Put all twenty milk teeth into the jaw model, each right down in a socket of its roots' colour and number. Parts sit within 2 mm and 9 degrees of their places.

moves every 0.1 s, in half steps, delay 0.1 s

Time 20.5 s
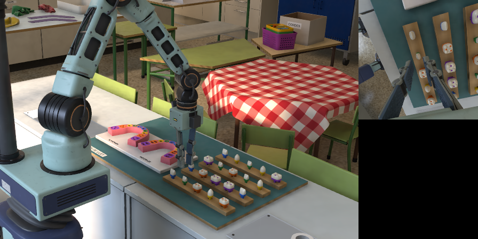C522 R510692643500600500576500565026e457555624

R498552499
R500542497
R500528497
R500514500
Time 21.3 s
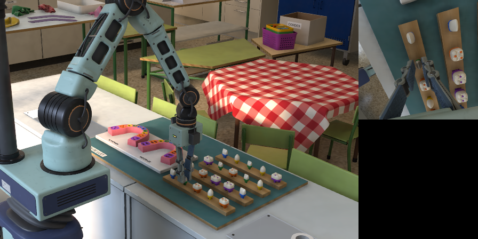C522 R510705643500600500576500565012e465562629

hold
R500484500
R500464503e473482492
R495438514500496500500e455470486
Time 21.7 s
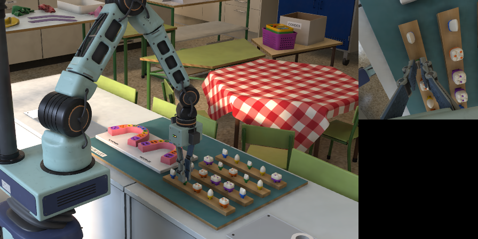C522 R510704643500600500576500565012e464561629

R488422531500492500500e446466481
R475438559500488500500
R464468586500486500500
R458490599500486500500
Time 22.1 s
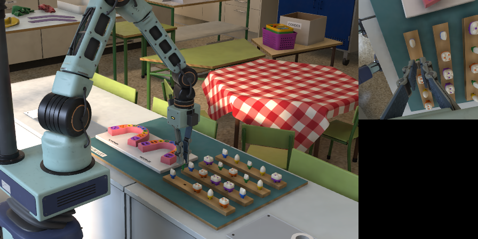C522 R507690650500600500572500569012e454555626

R456498603500484500500
R456500603500484500500
R456502600500484500500e477522543
R457502601502484501500e477524543
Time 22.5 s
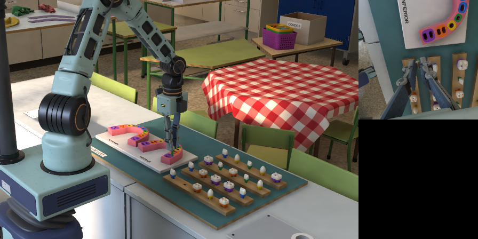C522 R498688672500600499564501577012e449558633

R456502603502484501500
R457500601502484501500
R456500600503484500500
R456502600503486500500
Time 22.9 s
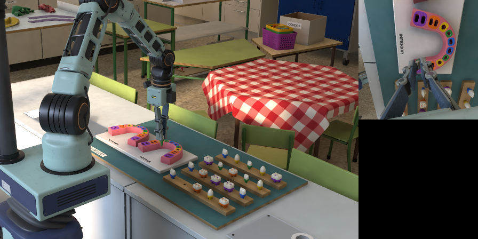C522 R489688694500600499554501584012e444564643

R456502600502486501500
R457500601500484500500e483546545
R458500599501484498500e482550547
R456502600503484500500e486554545
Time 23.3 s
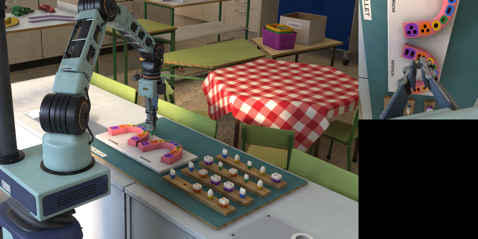C522 R479688716500600499543501590012e441573652

R456502600502484501500
R457502601502484501500
R457502598503486500500
R464504586503490500500
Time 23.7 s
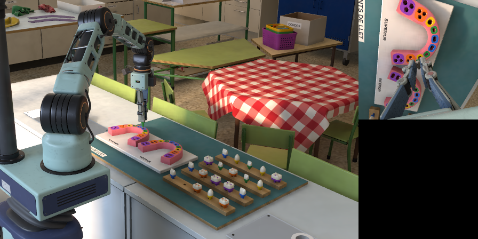C522 R470689738500600498532502595012e439587663

R472506569503492500500
R482510547
R490510525
R497506510
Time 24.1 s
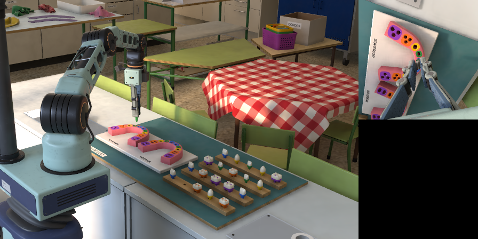C522 R463690752500600499527501596012e440605670

R500502503502500501500
R500500500
hold
hold
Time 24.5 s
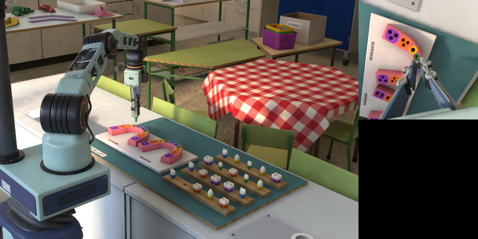C522 R463691754500600500527500596012e440606670

R497502498
R494504495500498500500
R495510496
R498516499
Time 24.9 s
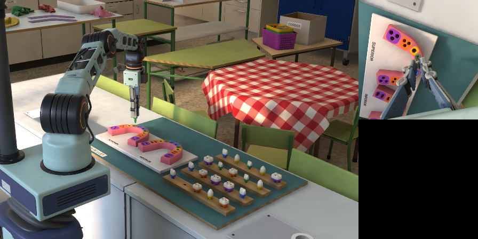C522 R462691753500600500526500597012e439605670

R500522500
R500524500
R501524498
R501522498
